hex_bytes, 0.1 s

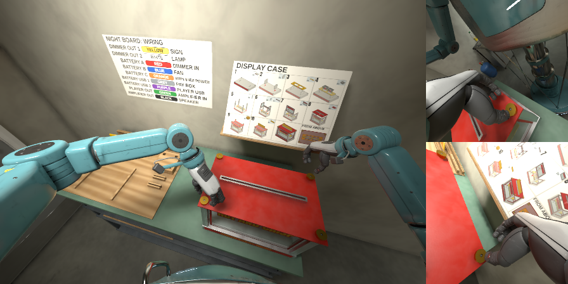R 379 473 352, 4 99 -12, -20 12 97, 37, tips 15 21 124, 21 73 125, 4 73 125. L -22 474 229, -5 100 5, -80 -7 59, 38, tips 15 -20 125, 21 -73 125, 4 -73 125. Base. Head 0 45. Camera 804, 0 70 71, 100 0 0

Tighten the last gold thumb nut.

8008078067EE7EE7249C98008008008008008008008008007FC7FD7FD8107FF71F9B8800800800800800800800800800800800800800800
